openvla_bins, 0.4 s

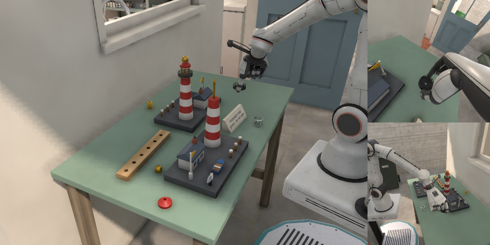R 254 -170 1381, -22 79 57, 32 -50 81, 33, tips 21 30 176, 21 104 178, 9 64 89, -14 61 80, -31 59 72. Base. Camera 666, -2 -86 -51

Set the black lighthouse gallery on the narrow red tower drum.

106 108 57 128 108 117 32 128 128 128 128 128 128 128 128 128 128 128 128 128 128 128 128 128 128
